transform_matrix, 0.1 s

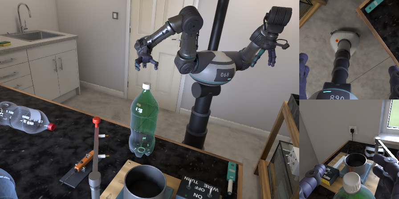R 194 -456 377, 95 -25 -20, -25 -97 0, 52, tips 0 -32 96, 8 31 97, -8 31 97. L 324 -35 416, 0 0 -100, 0 -100 0, 83, tips 0 50 96, 8 -49 97, -8 -49 97. Camera 864 -734 615, -81 36 -45, 37 93 8
right matrix: 0.190 -0.250 0.950 0.194 -0.047 -0.968 -0.245 -0.456 0.981 0.001 -0.195 0.377; gripper: 0.052; thumb: 0.000 -0.032 0.096; index: 0.008 0.031 0.097; middle: -0.008 0.031 0.097
left matrix: 1.000 0.000 0.001 0.324 0.000 -1.000 -0.001 -0.035 0.001 0.001 -1.000 0.416; gripper: 0.083; thumb: 0.000 0.050 0.096; index: 0.008 -0.049 0.097; middle: -0.008 -0.049 0.097

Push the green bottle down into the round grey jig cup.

right matrix: 0.156 -0.258 0.953 0.196 -0.037 -0.966 -0.256 -0.456 0.987 0.005 -0.160 0.367; gripper: 0.049; thumb: 0.000 -0.030 0.096; index: 0.008 0.029 0.097; middle: -0.008 0.029 0.097
left matrix: 1.000 0.000 0.001 0.324 0.000 -1.000 -0.001 -0.036 0.001 0.001 -1.000 0.416
